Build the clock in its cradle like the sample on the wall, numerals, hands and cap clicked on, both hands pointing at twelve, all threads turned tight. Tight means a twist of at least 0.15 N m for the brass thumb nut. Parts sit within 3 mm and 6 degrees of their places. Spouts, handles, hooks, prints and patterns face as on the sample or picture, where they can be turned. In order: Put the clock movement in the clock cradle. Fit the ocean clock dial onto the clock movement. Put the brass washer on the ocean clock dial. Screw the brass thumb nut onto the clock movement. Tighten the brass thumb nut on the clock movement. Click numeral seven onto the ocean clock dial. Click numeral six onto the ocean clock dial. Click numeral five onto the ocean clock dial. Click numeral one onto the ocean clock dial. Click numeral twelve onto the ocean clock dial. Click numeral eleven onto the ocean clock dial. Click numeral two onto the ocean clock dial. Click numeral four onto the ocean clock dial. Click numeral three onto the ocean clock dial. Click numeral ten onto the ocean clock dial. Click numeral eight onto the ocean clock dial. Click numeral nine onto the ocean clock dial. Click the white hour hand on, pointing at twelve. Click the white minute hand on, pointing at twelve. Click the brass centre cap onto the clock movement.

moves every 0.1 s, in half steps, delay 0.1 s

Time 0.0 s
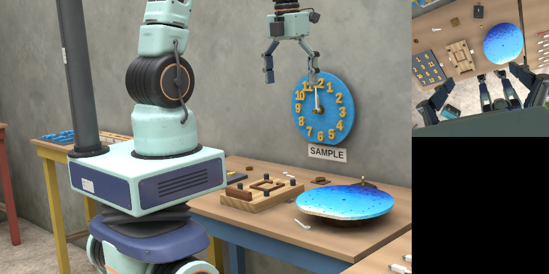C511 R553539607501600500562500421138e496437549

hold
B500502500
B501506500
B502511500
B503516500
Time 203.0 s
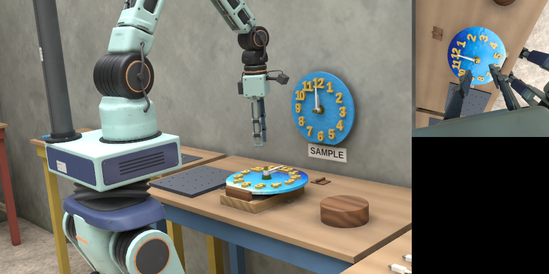C511 R533578634501600500473501404050e482444605

hold
R500498500
R500500500
hold
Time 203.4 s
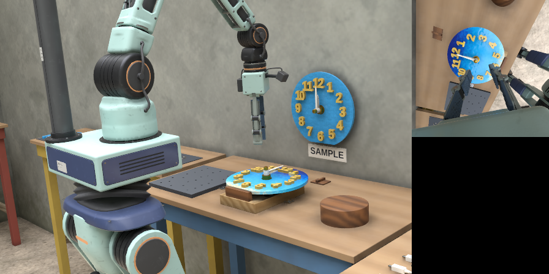C511 R532577634501600500473500404050e481443604

hold
hold
hold
hold
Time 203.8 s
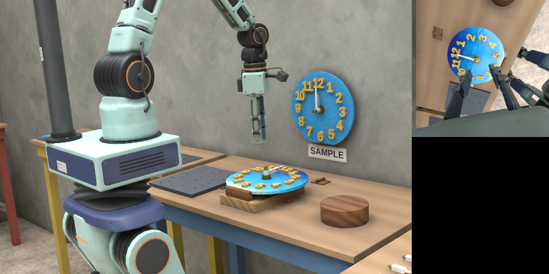C511 R532577634501600500473500404050e481443604

hold
hold
hold
hold
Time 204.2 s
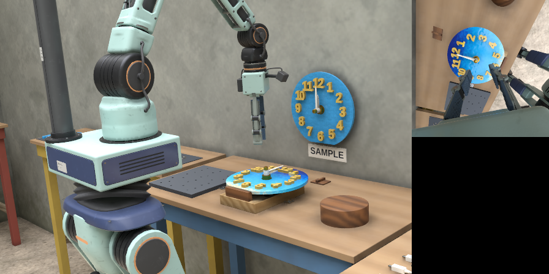C511 R532577634501600500473500404050e481443604

done
